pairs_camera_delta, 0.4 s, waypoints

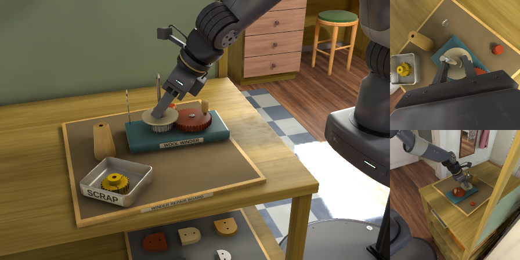R -74 -48 916, -53 66 53, 22 -49 84, 37. Base. Camera 499, -2 -87 -50

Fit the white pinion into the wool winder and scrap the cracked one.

position x=+1 y=-3 z=-2 rotation rx=-0.1 ry=+0.0 rz=+0.0 grip=+7 | base forward=+0 left=+0 turn_left=+0.0
